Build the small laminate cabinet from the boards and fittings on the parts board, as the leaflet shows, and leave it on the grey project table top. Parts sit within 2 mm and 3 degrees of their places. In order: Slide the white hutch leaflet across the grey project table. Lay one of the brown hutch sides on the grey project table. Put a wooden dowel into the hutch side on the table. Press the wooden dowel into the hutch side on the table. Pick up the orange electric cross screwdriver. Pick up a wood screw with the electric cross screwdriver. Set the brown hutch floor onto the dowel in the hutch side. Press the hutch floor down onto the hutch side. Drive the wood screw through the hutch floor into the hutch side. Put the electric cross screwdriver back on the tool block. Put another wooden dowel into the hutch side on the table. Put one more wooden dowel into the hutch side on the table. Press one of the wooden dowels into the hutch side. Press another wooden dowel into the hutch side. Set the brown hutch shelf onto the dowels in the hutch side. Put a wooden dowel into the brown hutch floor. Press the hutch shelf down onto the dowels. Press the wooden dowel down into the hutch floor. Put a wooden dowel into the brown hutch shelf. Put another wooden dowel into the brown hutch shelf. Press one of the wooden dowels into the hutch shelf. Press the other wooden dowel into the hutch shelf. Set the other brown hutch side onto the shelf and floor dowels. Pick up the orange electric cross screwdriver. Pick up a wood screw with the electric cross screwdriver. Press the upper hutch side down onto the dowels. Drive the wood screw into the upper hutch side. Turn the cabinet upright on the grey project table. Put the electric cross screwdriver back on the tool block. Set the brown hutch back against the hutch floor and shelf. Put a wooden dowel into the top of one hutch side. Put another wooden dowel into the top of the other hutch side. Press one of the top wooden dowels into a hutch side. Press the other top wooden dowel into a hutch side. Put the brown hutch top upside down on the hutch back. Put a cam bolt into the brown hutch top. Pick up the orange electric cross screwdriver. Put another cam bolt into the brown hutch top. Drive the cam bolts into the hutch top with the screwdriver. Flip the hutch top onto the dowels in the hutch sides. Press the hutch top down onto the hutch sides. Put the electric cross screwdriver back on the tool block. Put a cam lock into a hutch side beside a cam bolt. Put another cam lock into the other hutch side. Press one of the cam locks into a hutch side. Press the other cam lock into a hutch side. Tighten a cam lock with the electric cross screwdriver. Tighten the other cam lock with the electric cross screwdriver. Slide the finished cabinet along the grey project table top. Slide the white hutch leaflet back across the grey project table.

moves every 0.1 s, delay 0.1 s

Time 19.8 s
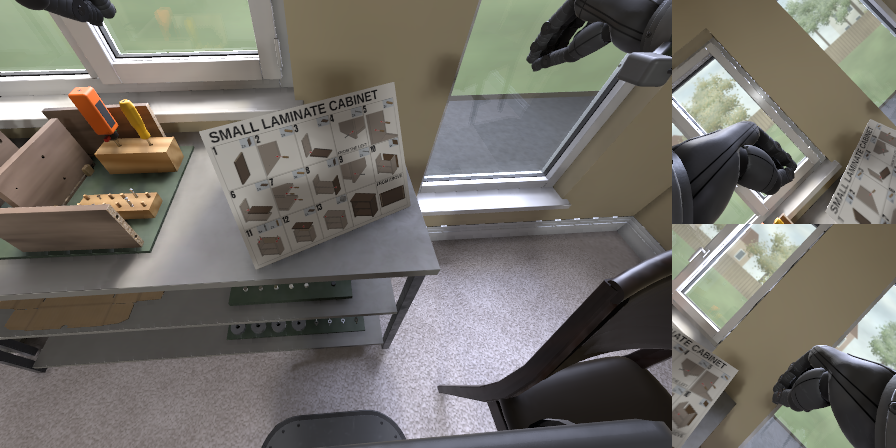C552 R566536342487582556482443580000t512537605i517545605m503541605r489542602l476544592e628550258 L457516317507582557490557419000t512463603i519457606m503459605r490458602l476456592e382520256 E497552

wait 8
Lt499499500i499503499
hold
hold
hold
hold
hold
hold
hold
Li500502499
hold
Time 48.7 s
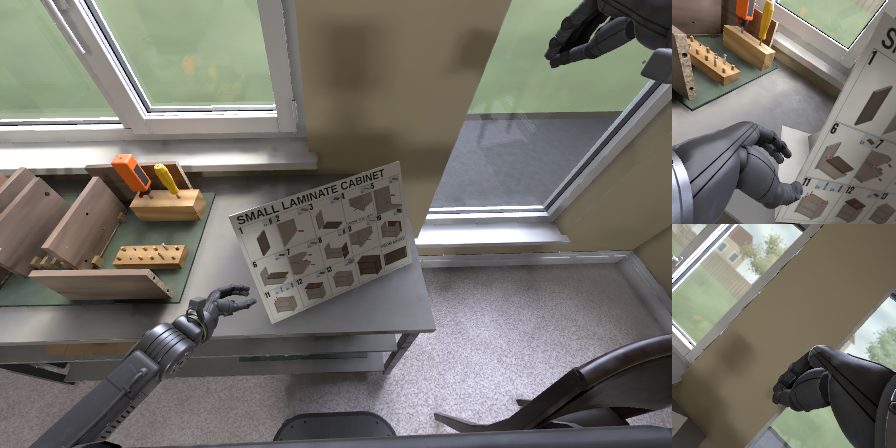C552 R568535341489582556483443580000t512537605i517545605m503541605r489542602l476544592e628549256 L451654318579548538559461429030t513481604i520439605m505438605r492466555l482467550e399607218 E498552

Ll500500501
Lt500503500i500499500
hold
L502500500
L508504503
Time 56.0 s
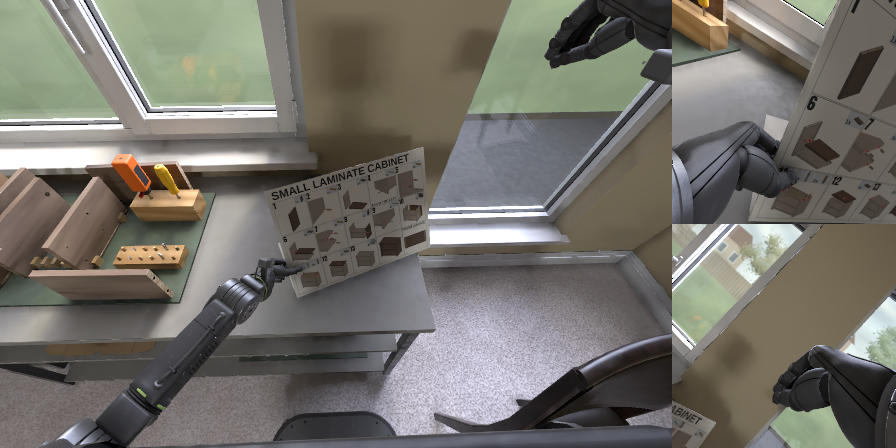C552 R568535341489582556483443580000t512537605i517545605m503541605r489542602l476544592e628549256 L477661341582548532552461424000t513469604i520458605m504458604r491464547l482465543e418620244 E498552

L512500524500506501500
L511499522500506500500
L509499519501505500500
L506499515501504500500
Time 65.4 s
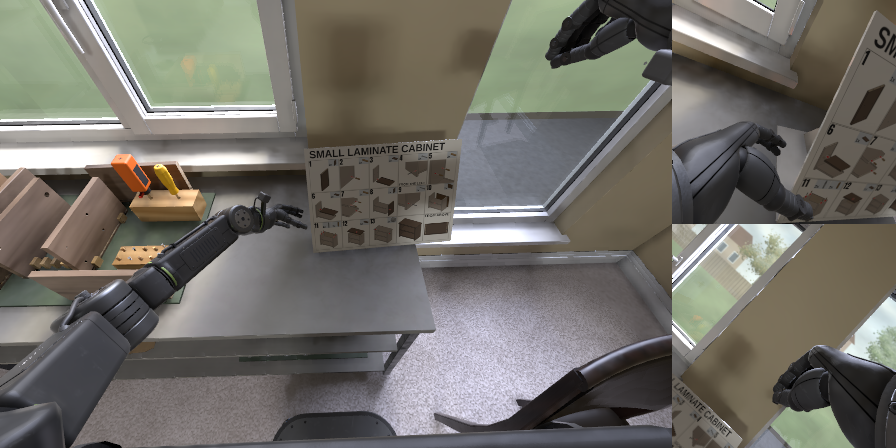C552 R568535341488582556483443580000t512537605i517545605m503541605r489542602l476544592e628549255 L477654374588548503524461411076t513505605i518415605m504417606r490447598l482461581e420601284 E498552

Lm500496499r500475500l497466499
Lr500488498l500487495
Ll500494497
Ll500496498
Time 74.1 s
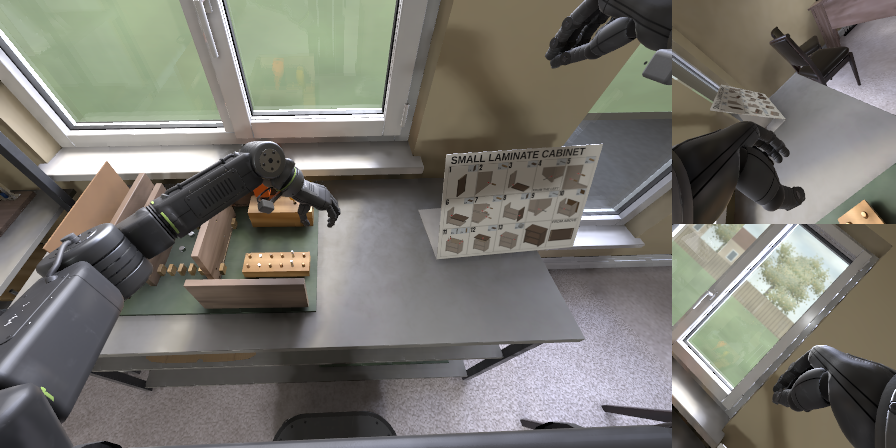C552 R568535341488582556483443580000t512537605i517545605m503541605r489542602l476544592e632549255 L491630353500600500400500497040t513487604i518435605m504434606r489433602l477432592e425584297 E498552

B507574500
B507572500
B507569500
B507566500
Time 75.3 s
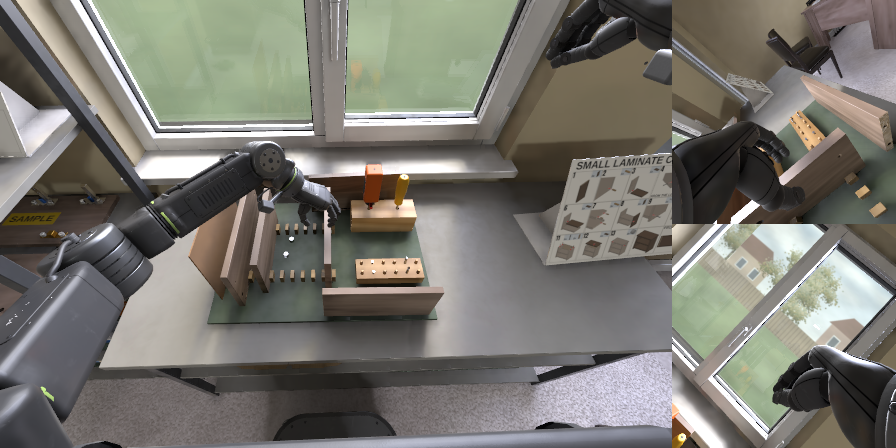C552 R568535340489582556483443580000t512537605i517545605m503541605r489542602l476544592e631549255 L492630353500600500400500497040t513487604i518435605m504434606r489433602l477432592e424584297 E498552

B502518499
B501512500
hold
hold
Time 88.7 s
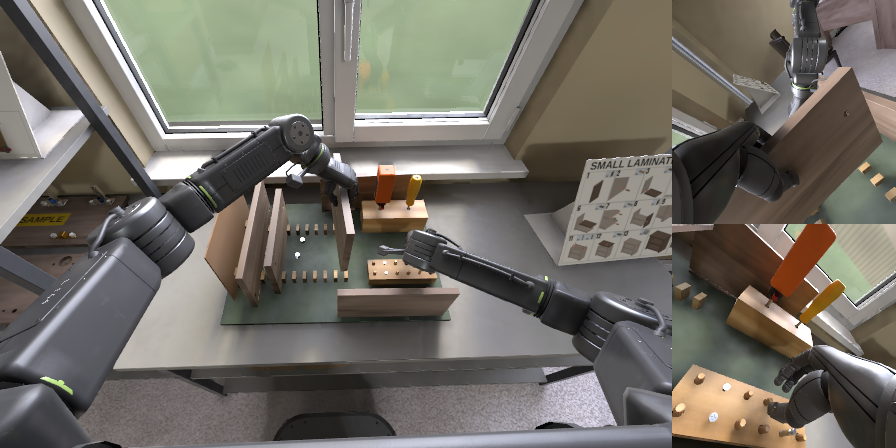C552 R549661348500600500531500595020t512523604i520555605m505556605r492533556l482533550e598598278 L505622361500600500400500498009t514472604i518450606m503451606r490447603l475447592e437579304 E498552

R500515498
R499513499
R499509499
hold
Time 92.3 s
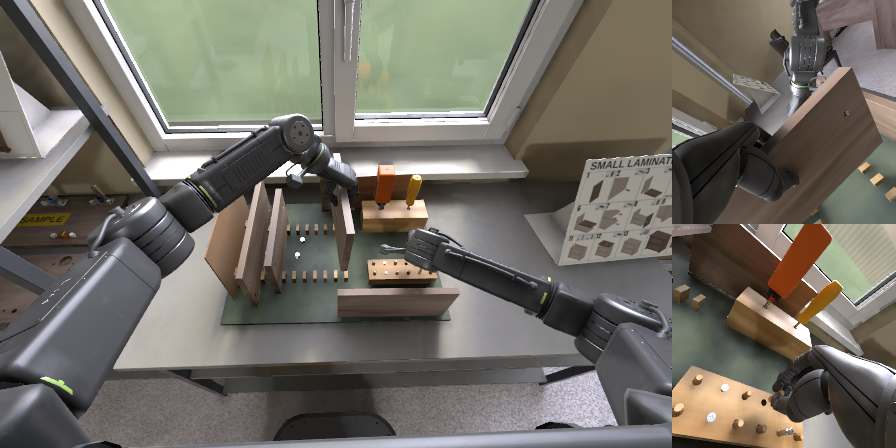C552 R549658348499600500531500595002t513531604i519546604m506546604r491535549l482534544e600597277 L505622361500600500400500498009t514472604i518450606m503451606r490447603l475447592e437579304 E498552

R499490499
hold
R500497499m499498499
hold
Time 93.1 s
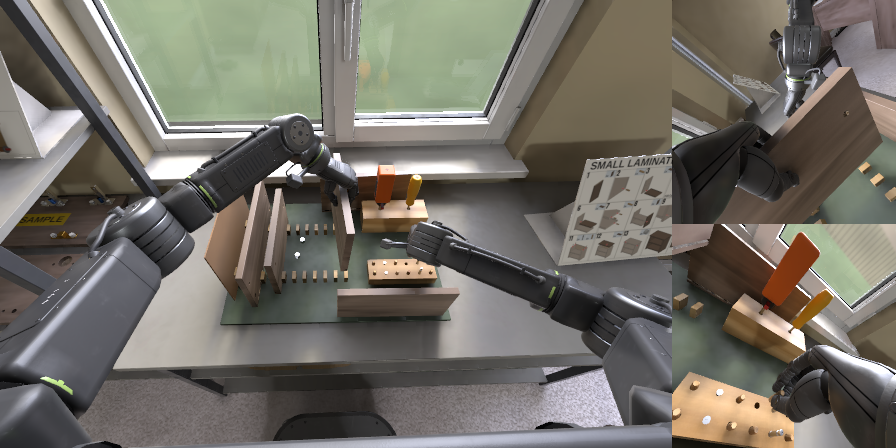C552 R549654348499600500531500595002t512531604i519546605m505546604r491535550l482534545e601595278 L505622361500600500400500498009t514472604i518450606m503451606r490447603l475447592e437579304 E498552

R518499499 L493482495501495494500
R538499500 L487466491502489489500
R554499500 L481453488503485484500e451502485
R555499500t499502500 L480450486504484483500e451501483
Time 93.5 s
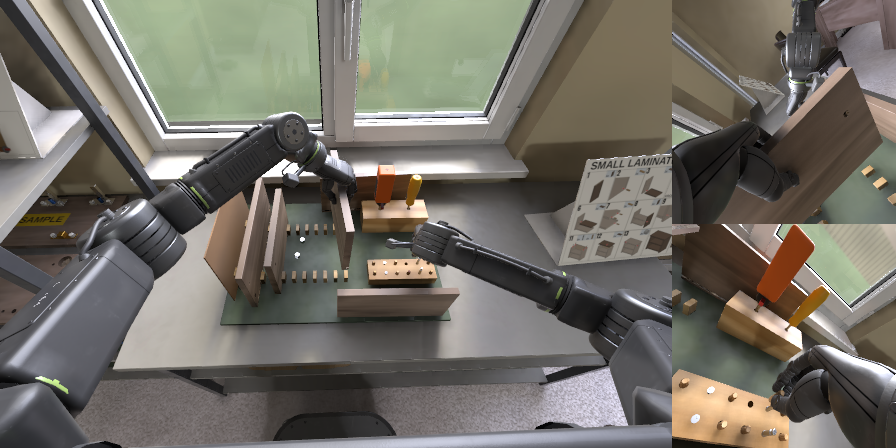C553 R554654348499600500531500595002t512531604i519546605m505546604r491535550l482534545e603594276 L503618360505600501400505494009t514472604i518450606m503451606r490447603l475447592e432579302 E498552

R540499500 L479449486504484482500e454500481
R522499500t499503499 L480449487505484483500e458500480
Rm500498499 L480450487505484483500e462500479
L480450487506485483500e464499478
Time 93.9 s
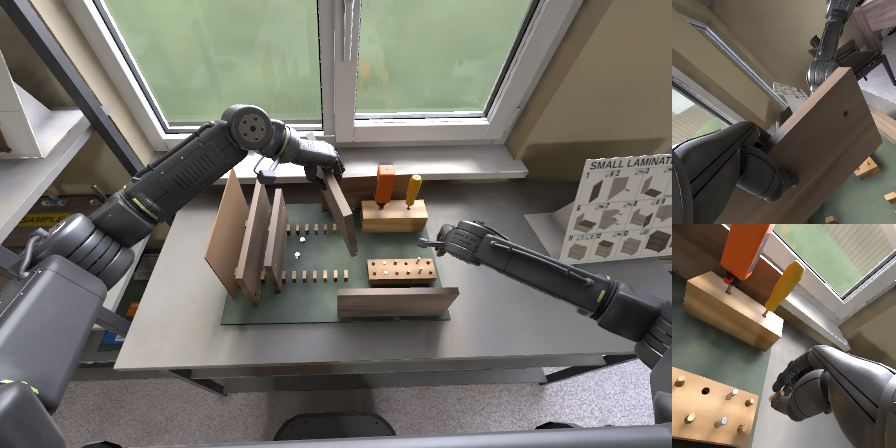C552 R569654349499600500531500595002t512531604i519546605m505546604r491535550l482534545e611589271 L498601357523597509406525476009t514472604i518450606m503451606r490447603l475447592e415580297 E498552

L480450486507485483500
Rt500502500i500499500 L481450486508485484500
L481450486509484484500
L482450486509484485500
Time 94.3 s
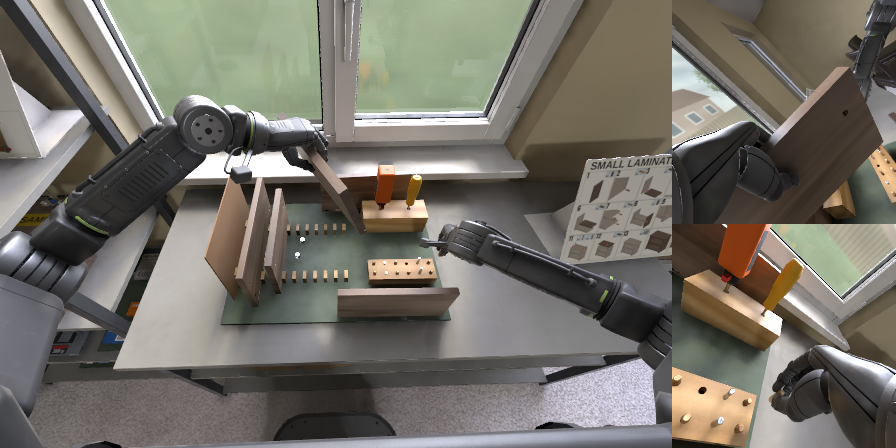C552 R569654348499600500531500595002t512532604i519546605m505546604r491535550l482534545e611588271 L492585353538590522418544463009t514472604i518450606m503451606r490447603l475447592e404579289 E498552

Rt500503499 L482450486510484485500
Rm500497499 L483452486511485486500
L484456487511486487500
Ri500498500 L487462488509488489500
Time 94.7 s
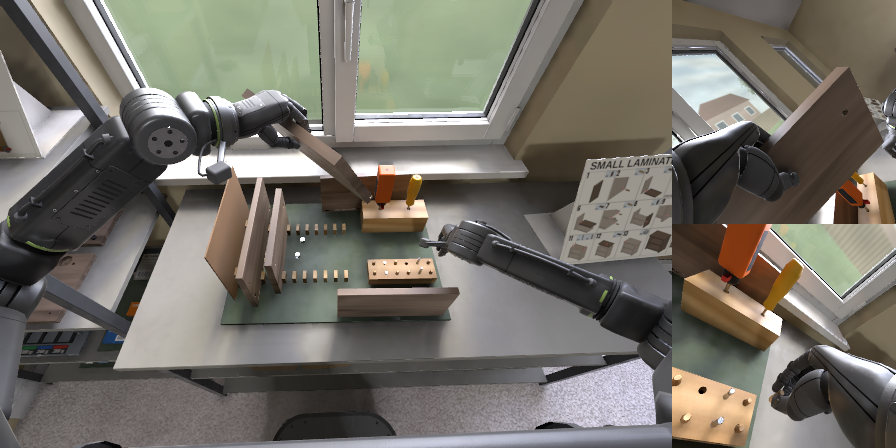C552 R569654349499600500531500595001t512532604i519546605m505546604r491535550l482534545e611588271 L486568350546579540435561455009t514472604i518450606m503451606r490447603l475447592e396578282 E498552

L490470491507491492500
L493479493505494494500
L496487496503496496500
Ri500500499m500498499l500499501 L497493497
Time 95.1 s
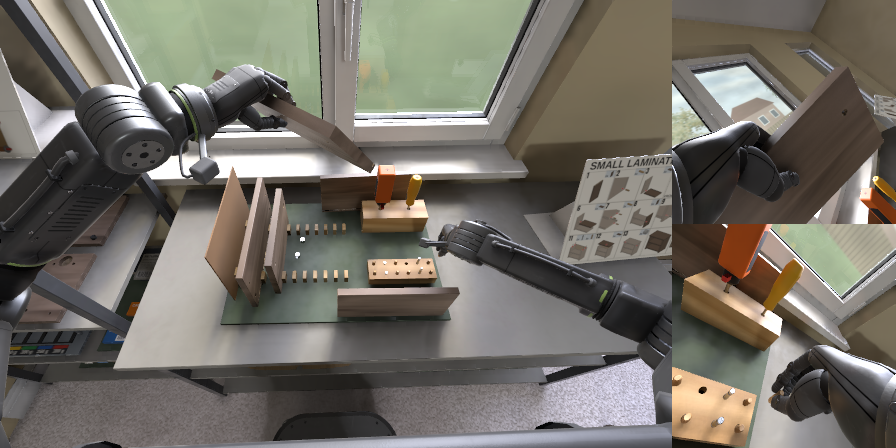C552 R569654349499600500531500595001t512531604i520545605m505545604r491535550l482534545e611588271 L482557348549570552447571454009t514472604i518450606m503451606r490447603l475447592e393579279 E498552

Rr500500501 L499496498501499499500
hold
Ri500499500 L500498498
hold
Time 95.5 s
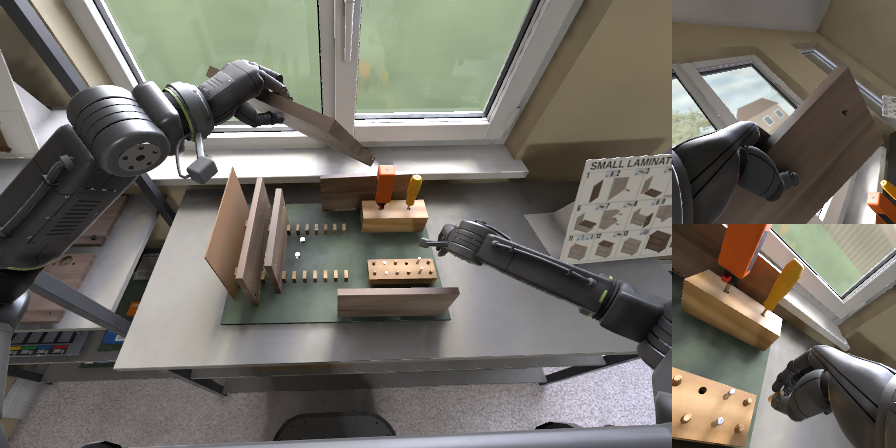C552 R569654349499600500531500595001t512532604i520546604m505545604r492535551l482534546e611588271 L482556347549568554450573453009t514472604i518450606m503451606r490447603l475447592e393580278 E498552

Ri500498500
hold
Rt501503499 B499499500
B497495500
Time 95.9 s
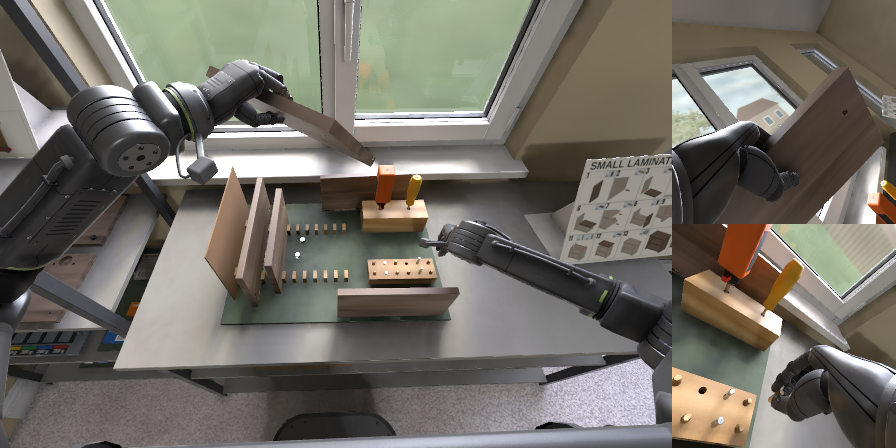C552 R569654349499600500531500595001t512532604i520545605m505545604r492535551l482533546e611588271 L482556347549568554450573454009t514472604i518450606m503451606r490447603l475447592e393580278 E498552

B494489500
B491482500
B488476500
B484470500
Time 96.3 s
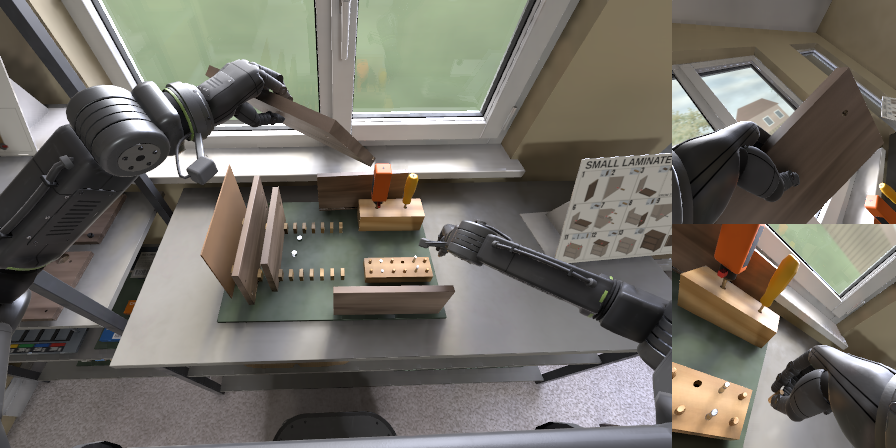C553 R570654348500600500531500595001t513532604i520545605m505545604r492535551l482533546e613588271 L482556347549568554450573454009t514472604i518450606m503451606r490447603l475447592e395580278 E498552

B481464500
Rt501504499m500499500r500500499l500501499 B479459500
B477455499
Ri499498499 B474451499
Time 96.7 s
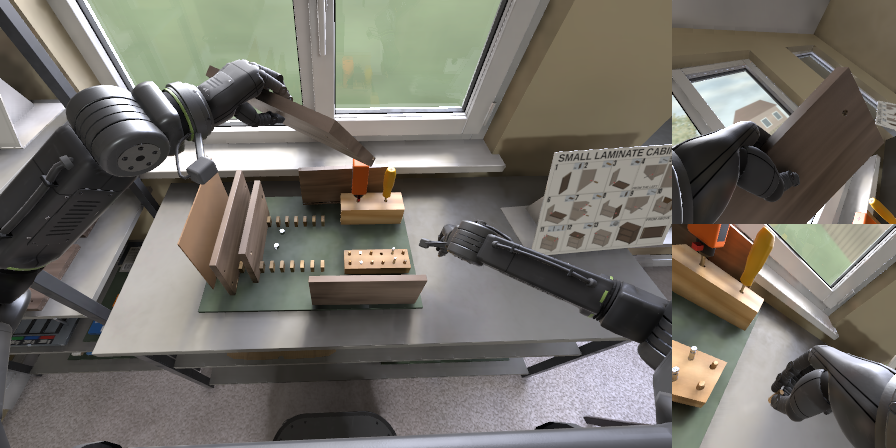C552 R570654348500600500531500595001t513532604i520545605m505545604r492535551l482534546e612588271 L482556347549568554450573454009t514472604i518450606m503451606r490447603l475447592e394580278 E498552

Rt500504499 B471446500
B470442500
Rt500503499 B469439500
B467437499
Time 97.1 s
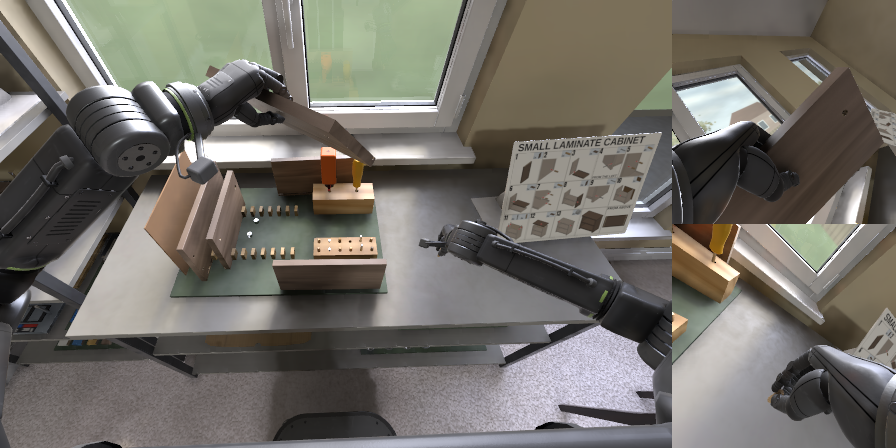C552 R570654348500600500531500595000t513532604i520545605m505545605r492535550l482534545e612588271 L482556347549568554450573454009t514472604i518450606m503451606r490447603l475447592e394580278 E498552

Ri500499500r500500501l501499501 B466435500
B465434500
B465433500
B465433499
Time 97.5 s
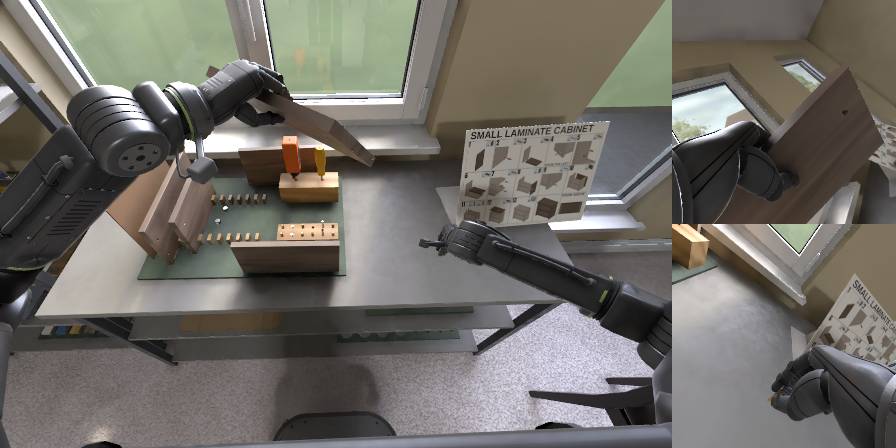C552 R569654349499600500531500595001t513532604i520546605m505545605r492535551l482534546e611588271 L482556347549568554450573454009t514472604i518450606m503451606r490447603l475447592e393580278 E498552

Rt500502499i499498499 B465433499
Rt500501500m500499500 B465435500
Rr500500501l500500501 B466436500
Rt501505499i500498499m500498499 B468438500
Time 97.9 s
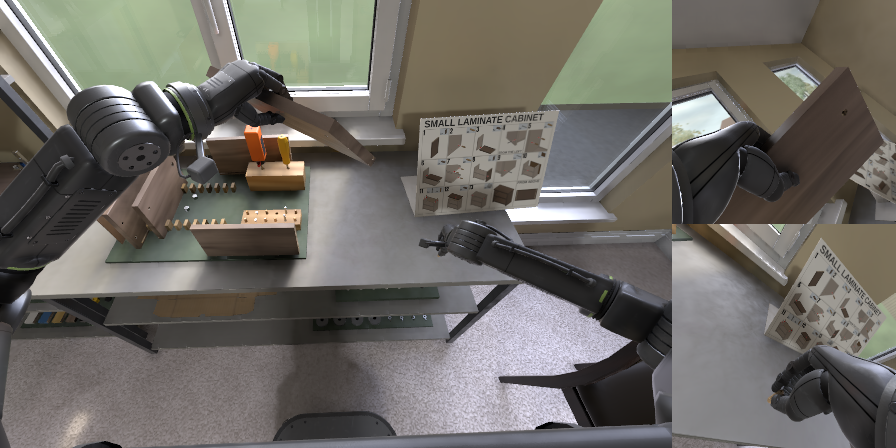C552 R569654349499600500531500595001t513532604i520545605m505545605r492535551l482533546e611588271 L482556347549568554450573454009t514472604i518450606m503451606r490447603l475447592e393580278 E498552

Rr500500499l500500499 B469441499
Rt500504499 B471444500
Rt500502499i499499500m500499500r500500499 B472447500
Rt500501500r500500501l500500501 B475452500
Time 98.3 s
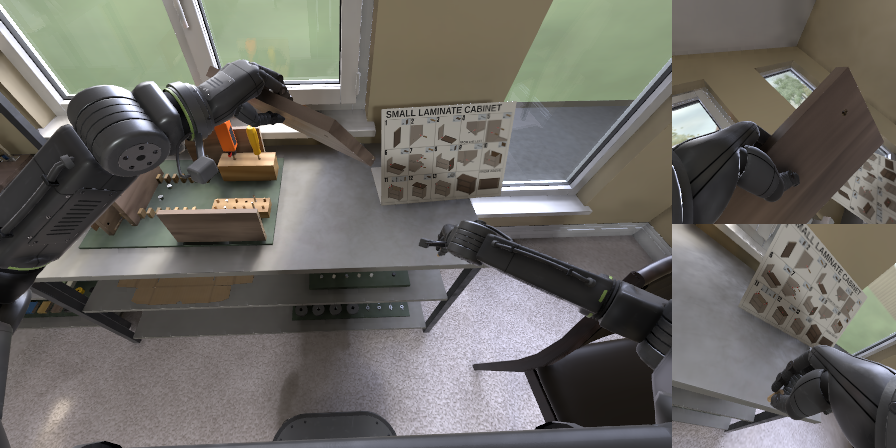C552 R569654349499600500531500595000t513532604i520545605m505545605r492534551l482533546e611588272 L482556347549568554450573454009t514472604i518450606m503451606r490447603l475447592e393580278 E498552

Ri500499500 B477457499
Rt500501500m500500499r500500502l500500502 B480462500
B483467500
Rm500501500 B486472500
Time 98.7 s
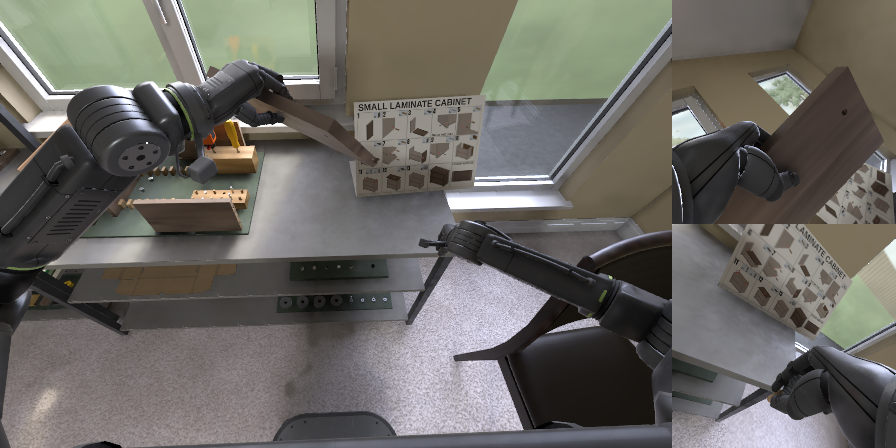C552 R569654349499600500531500595001t513532604i520546605m505545605r492534552l482533547e610588272 L482556347549568554449573454009t514472604i518450606m503451606r490447603l475447592e393580279 E498552

Rt500501500m500500501r500500501l501500501 B489478500
B492485500
Ri499500500m500499500 B495491500
Rr500500501
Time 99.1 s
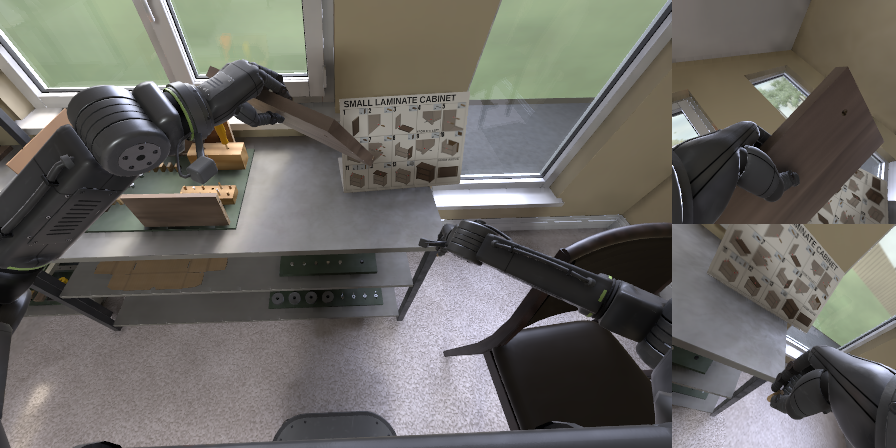C552 R569654349499600500531500595002t513531605i520546605m505546605r492534553l482533548e610589272 L482556348549569554449573454009t514472604i518450606m503451606r490447603l475447592e392580279 E498552

hold
hold
hold
hold
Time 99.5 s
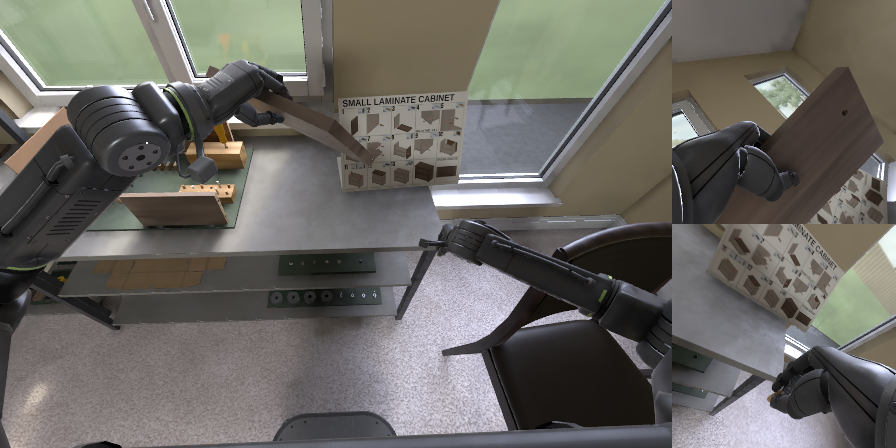C552 R569654349499600500531500595002t513531605i520546605m505545605r492534554l482533548e611588271 L482556347549568554450573453009t514472604i518450606m503451606r490447603l475447592e394580278 E498552

hold
R500501499 L500500498
R500505499e499506501 L499504499e500505501
R499510499l500500501e499512501 L499510499e500511501
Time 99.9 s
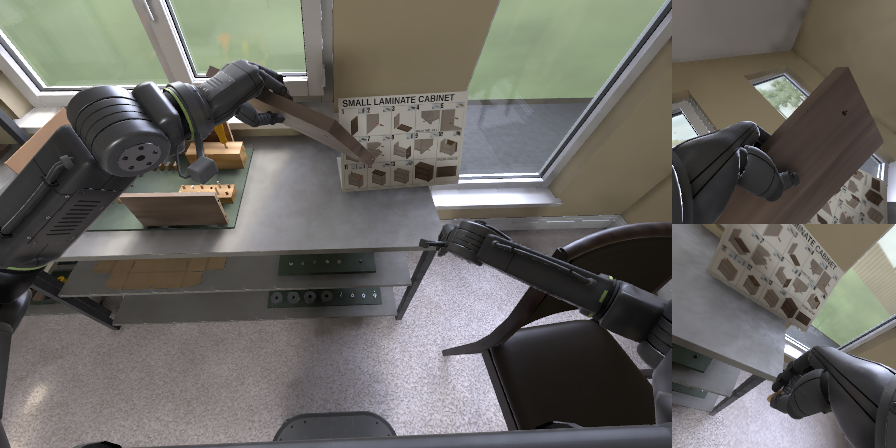C552 R569654349499600500531500595002t513531605i520546605m505545605r492534554l482533548e611588271 L482556347549568554450573454009t514472604i518450606m503451606r490447603l475447592e393580278 E498552

R499516499e500518501 L499516498e501517501
R500521499e499523501 L500521498e501523501
R500527499e498527501 L500526498e501527500
R500532499e497530500 L500531498e500530498
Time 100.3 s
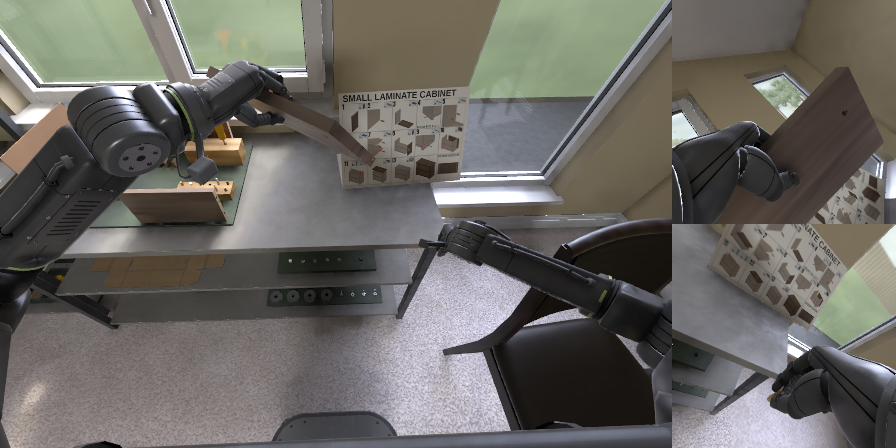C552 R569654349499600500531500595002t513531605i520546605m505545605r492534554l482533549e611588271 L482556347549568554450573454009t514472604i518450606m503451606r490447603l475447592e393580278 E498552

R500531499e497530501 L500530498e500529499
R500529499e498529501 L500528498e500528500
R500526499e499528501 L500526498e500527501
R500526499e499528501 L499526498e500527501
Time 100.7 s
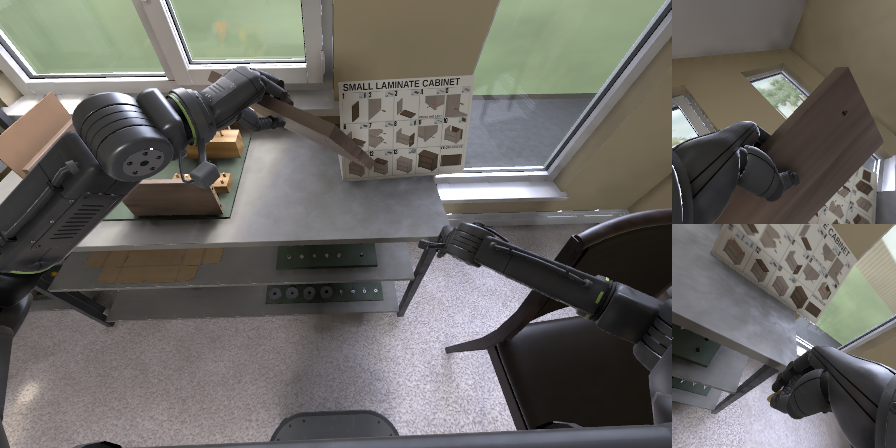C552 R569656349499600500531500595002t513531605i520546605m505545605r492534554l482533549e611589271 L482558347549568554450573454009t514472604i518450606m503451606r490447603l475447592e393581278 E498552

R500527499e499528501 L499526498e500528501
R500528499e499529501 L499527499e501528501
R500528499e499529501 L500527499e501528501
R500527499e499528501 L500526499e501527501
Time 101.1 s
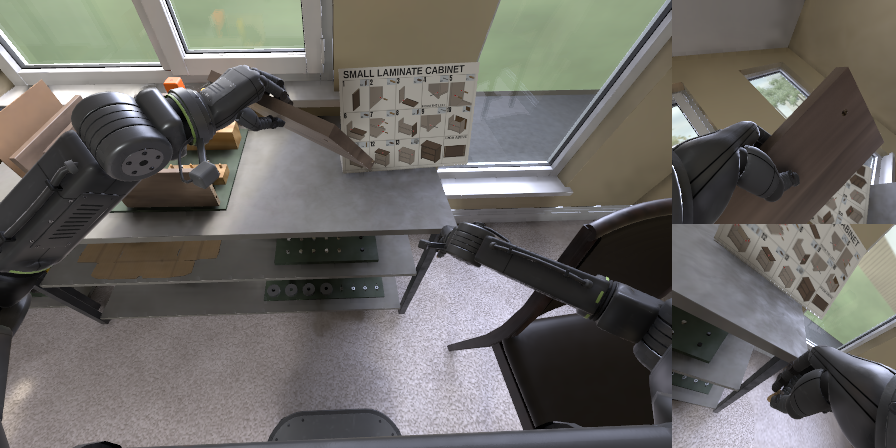C552 R569656349499600500531500595002t513531605i520546605m505545605r492534554l482533549e611589272 L482558347549568554450573454009t514472604i518450606m503451606r490447603l475447592e393581278 E498552

R500527499e499528501 L500526498e501527501
R500527498i500499500e499528501 L500526498e500528500
R500526499e499528501 L500525498e501527501
R500526499e499527501 L499525498e501527501
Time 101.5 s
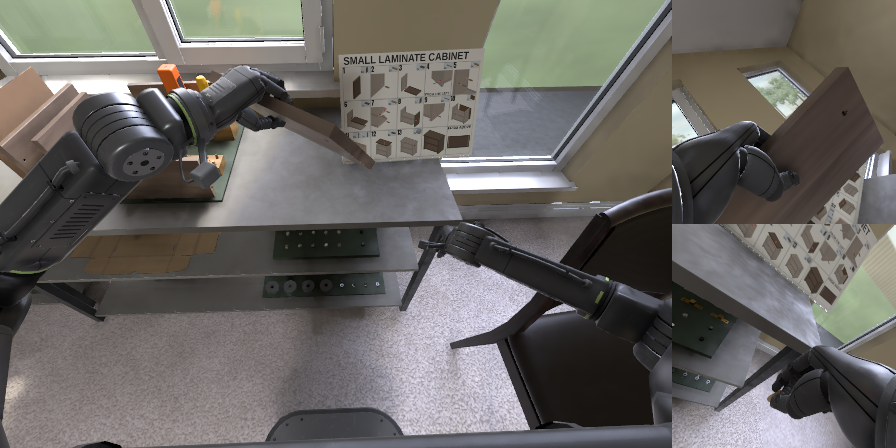C552 R569656349499600500531500595002t513531605i520547606m505545605r492534554l482533549e611589272 L482558347549568554450573454009t514472604i518450606m503451606r490447603l475447592e393581278 E498552

R500526499e499527501 L499525498e500527501
R499526499e499528501 L500526498e500527501
R500526499e499528500 L500526499e500527501
R500525499e499527501 L500524499e501526501
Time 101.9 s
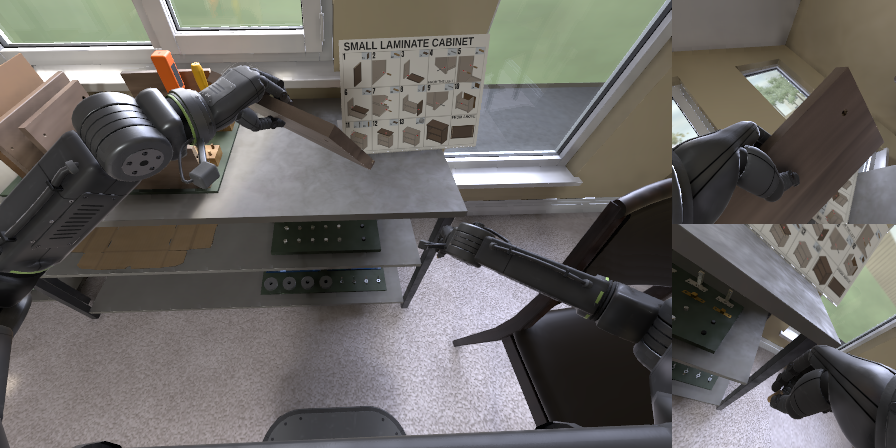C552 R569656349499600500531500595002t513531605i520546606m505545605r492534554l482533549e611589272 L482558347549568554450573454009t514472604i518450606m503451606r490447603l475447592e393581278 E498552

R500524499e499526501 L500524499e501526501
R500524499e499526501 L499524498e500526501
R500525499e499527501 L499525498e500526501
R500524499e500527501 L499523498e500526501
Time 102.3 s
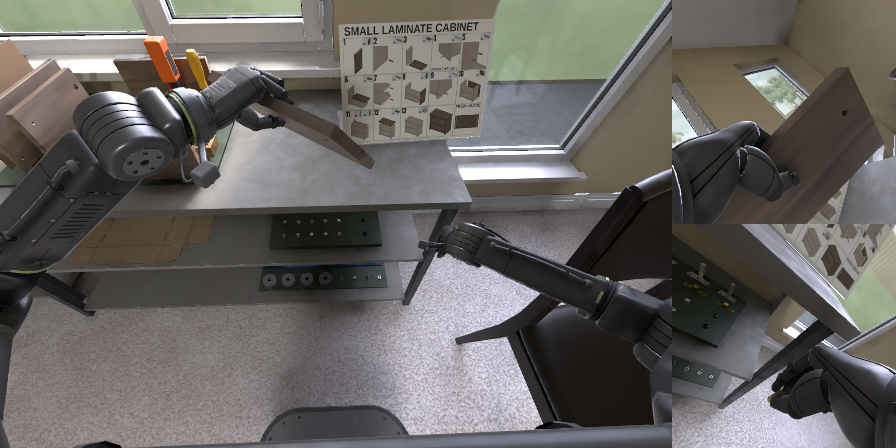C552 R569656349499600500531500595002t513531605i520546606m505545605r492534554l482533549e611589272 L482558347549568554450573454009t514472604i518450606m503451606r490447603l475447592e393581278 E498552

R500521499e501526501 L500520498e501524503
R500515499e501520501 L500514499e501519503
R499509499 L500508499
hold
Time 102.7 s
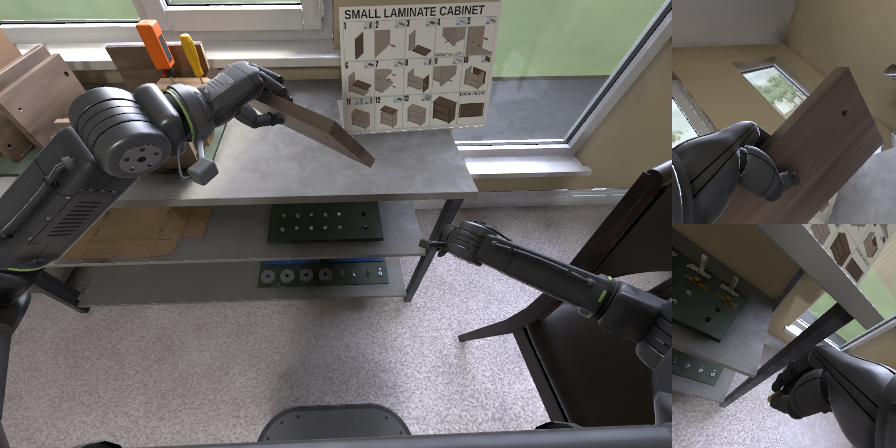C552 R569654349499600500531500595002t513531605i520546606m505545605r492534554l482533549e611588272 L482556347549568554450573453009t514472604i518450606m503451606r490447603l475447592e393580278 E498552

hold
hold
L500500500501500499500
L503503509505502495500
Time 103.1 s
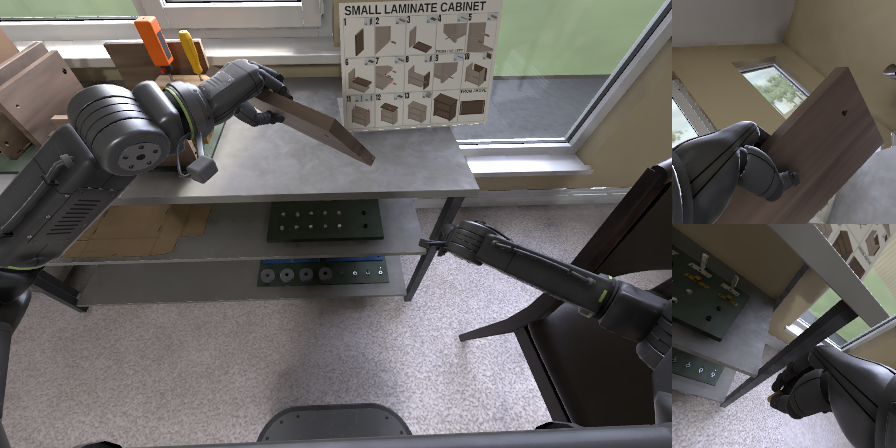C552 R569654349499600500531500595002t513531605i520546606m505545605r492534554l482533549e611588272 L482556347549568554450573454009t514472604i518450606m503451606r490447603l475447592e393580279 E498552

L505506519510503491500
L505511526515503487500
L503514529517501486500
L499518528518498486500
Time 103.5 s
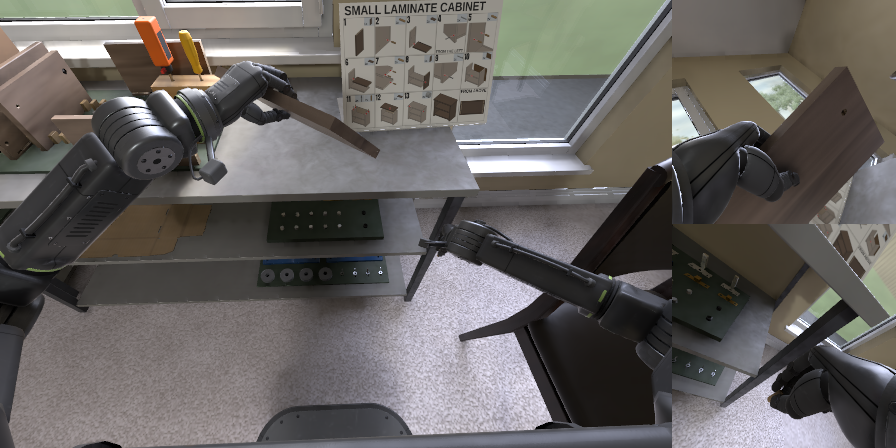C552 R569654349499600500531500595002t513531605i520546606m505545605r492534554l482533549e611589272 L483557353556559558454580461009t515472603i518450606m503451606r490447603l475447592e396584278 E498552

L496520526517495486500
L493524524517492487500
L490527522516490488500
L487531519516487489500
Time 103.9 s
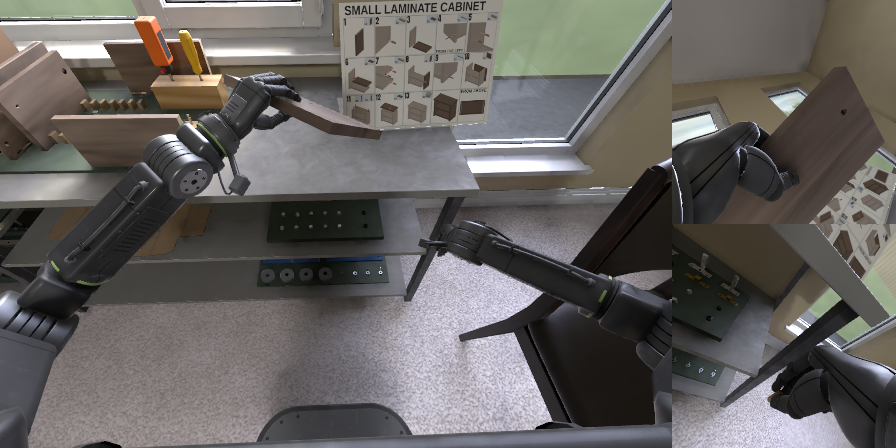C552 R569654349499600500531500595002t513531605i520546606m505545605r492534554l482533549e611588272 L483563363561538570469592477009t515472603i518450606m503451606r490447603l475447592e401594276 E498552

L485534516515486490500
L483537512514484491500
L481539508513482493500
L480541504511481494500
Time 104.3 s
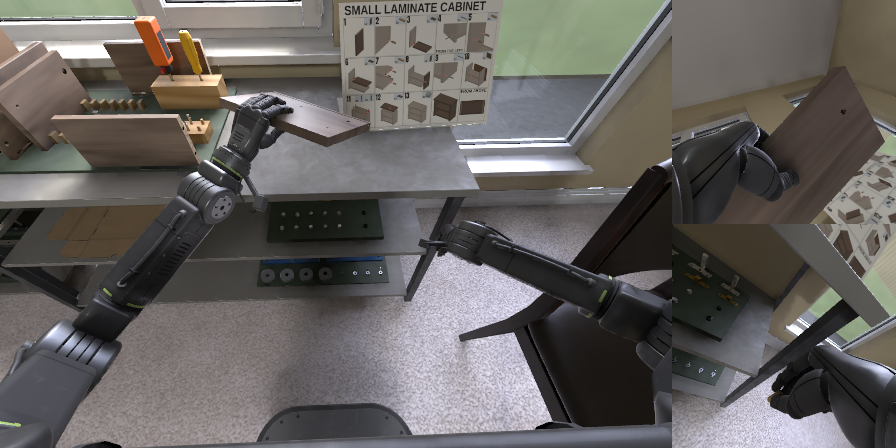C552 R569654349499600500531500595002t513531605i520546606m505545605r492534554l482533549e611588272 L478573369553517583483598490009t515472603i518450606m503451606r490447603l475447592e411606271 E498552

L480543500510480495500
L480544496509480496500
L480545493508479497500
L480545489507478498500
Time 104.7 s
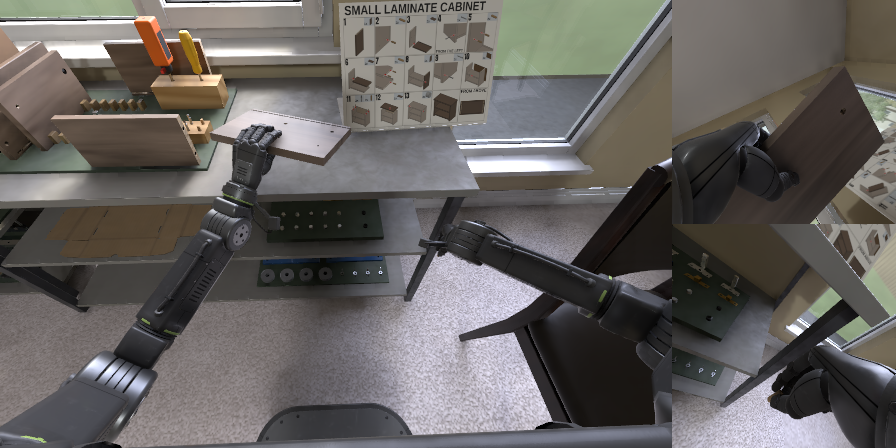C552 R569654349499600500531500595002t513531605i520546606m505545605r492534554l482533549e611588272 L471587371534504594490600500009t515472603i518450606m503451606r490447603l475447592e422617263 E498552

L480544486507478498500
L482540484506480499500
L485534484504483500500
L489526487503487500500
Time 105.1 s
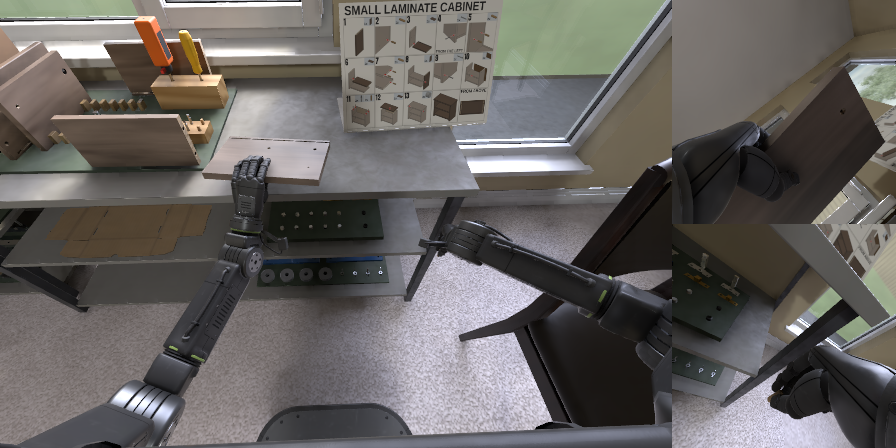C552 R569654349499600500531500595002t513531605i520546606m505545605r492534554l482533549e611589272 L463602367511496599492600505008t515471603i518450606m503451606r490447603l475447592e433623255 E498552

L492517491502490500500
L495510494
L497504497
hold
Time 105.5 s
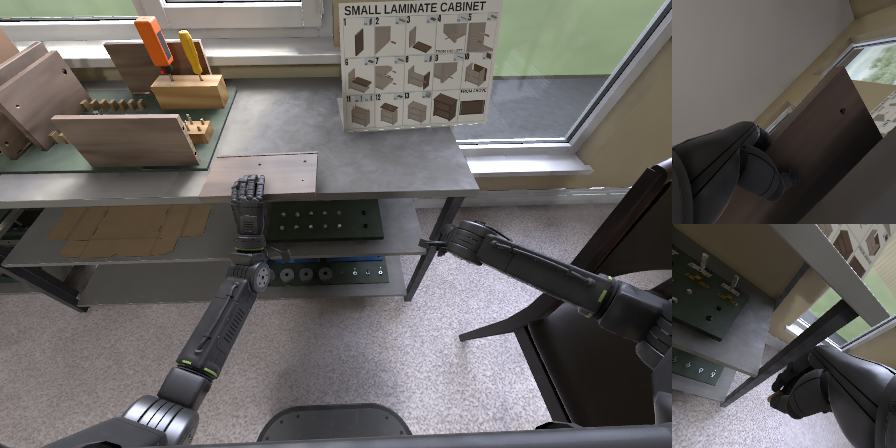C552 R569654349499600500531500595002t513531605i520546606m505545605r492534554l482533549e611589272 L460610364498493600491599507008t515471603i518450606m503451606r490447603l475447592e437625251 E498552

Rt500500499
hold
hold
hold
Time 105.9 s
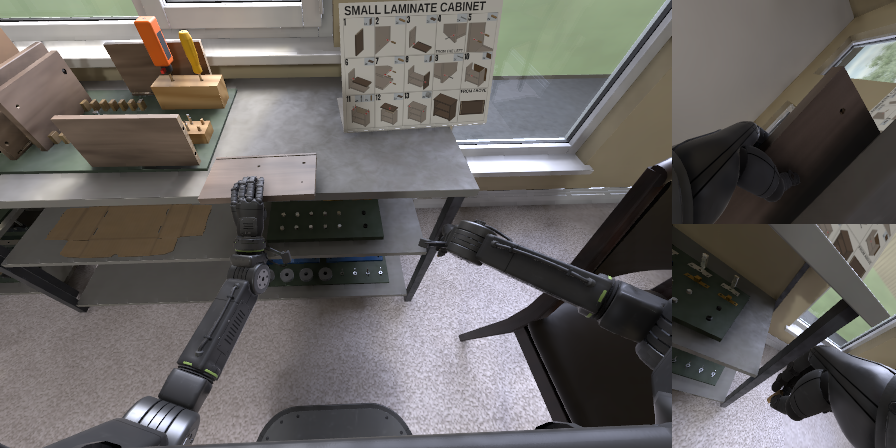C552 R569654349499600500531500595002t513531604i520546606m505545605r492534554l482533549e611589272 L460610363498493600490599507008t515471603i518450606m503451606r490447603l475447592e438625251 E498552

Rt500501500 L500499499501499500500
Rt500503499i500498499l500500499
Rt500504499m500499499r500500499
Rt500502499
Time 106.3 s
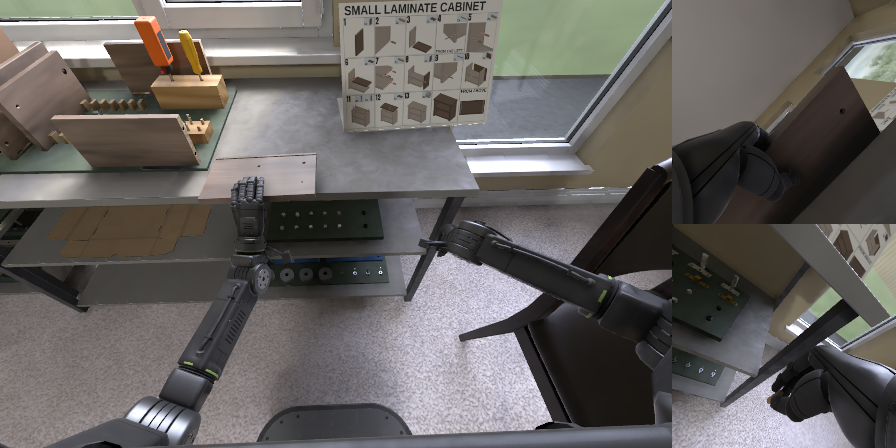C552 R569654349499600500531500595002t513531604i520546606m505545605r492534554l482533549e611589272 L460610363497493600490599507008t515471603i518450606m503451606r490447603l475447592e438625251 E498552

Rt500503499r500500499l500500499 L499503499502500501500
Rt501505499i499497499m500498499r500500498l500500498 L498511500505500502500
Rt501506499m500497499r500500498 L498517500507499503500
Rr500500498l501500498 L498517501506499503500
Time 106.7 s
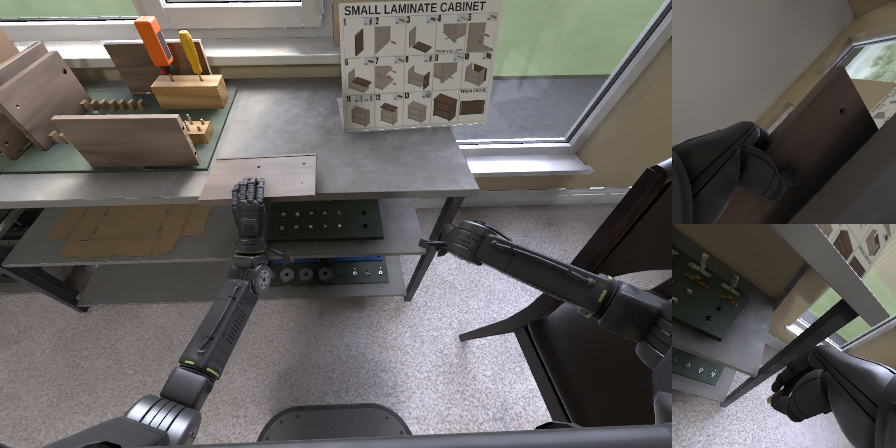C552 R569654349499600500531500595001t513532604i520545605m505545605r492534553l482533547e611589272 L459612364497491600489599509008t515471603i518450606m503451606r490447603l475447592e438625252 E498552

Rm500498499r500500498l501501498 L500514500504499502500
Rt500503499m500499500r500501498 L500510500
Rt500502499i500498499r500501499 L500507499
Rt500501500r500500501l500500501 L500507499r500501500l500501500
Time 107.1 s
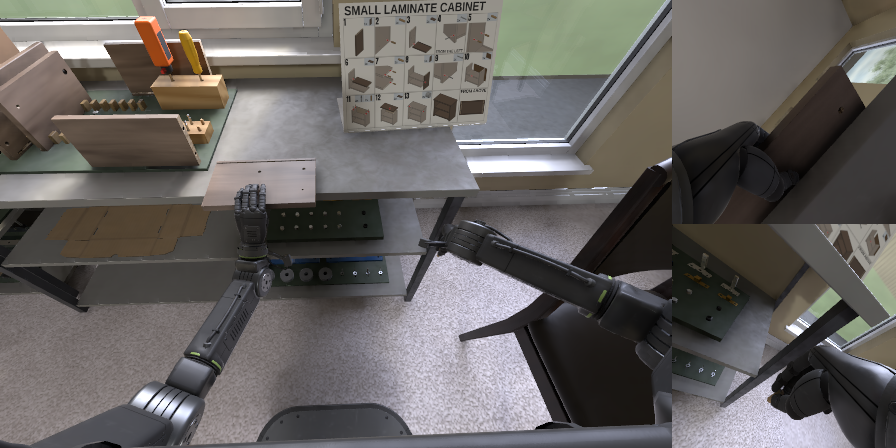C552 R569654349499600500531500595000t513532604i520546605m505545605r492535550l482534545e611589272 L459616364496485599487598515008t515470603i518448606m503450606r490447603l475447592e439624256 E498552

Rt500501500i500499500m500500499l500499502 Lt507458466i498534481m502522488
Rt500501500r500499502
Rm500501500l500499502 Li498535480r499502499
Rt500501500r500500502 Lr499503498
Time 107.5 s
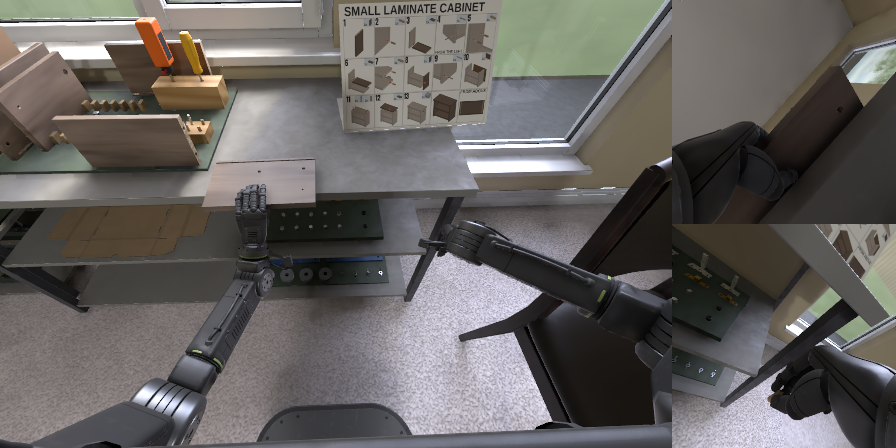C552 R569654349499600500531500595001t513531604i520546606m505545604r492534551l482534546e611589272 L459617364496484599487598515008t515468603i517447607m502449607r490448603l475448592e439623257 E498552

hold
R500499500l500500501
Lt505466477i499528487m502517492r501500500
Lt501487495i500510497m501506498
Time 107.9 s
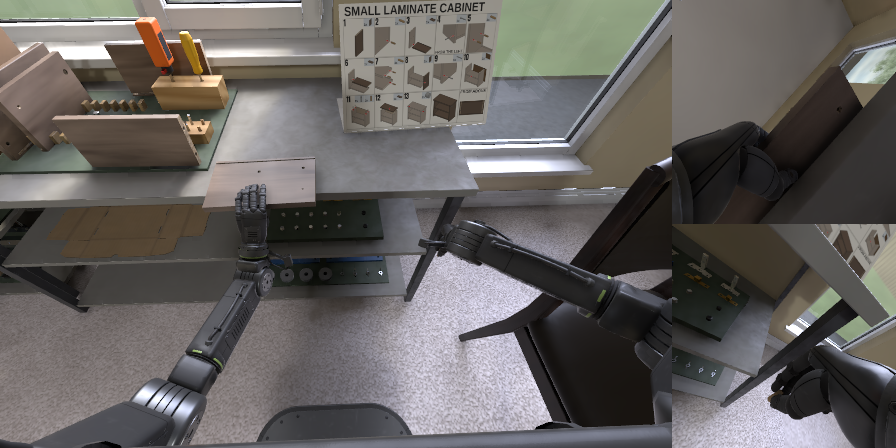C552 R569654349499600500531500595002t513531605i520546606m505546605r492534553l482533548e611589272 L459616365496484599487598515008t515468603i517447607m502449607r489448602l475448592e439623257 E498552

Rr500500501 Lt500501500i500499500m501500500r500499500l500499500
Lt500502500m502499500r500499500l500498500
L499505499t500503500i500500499m501500499r500499500l500498500
Lt500505500i500500499m501500499r500498500l500497500
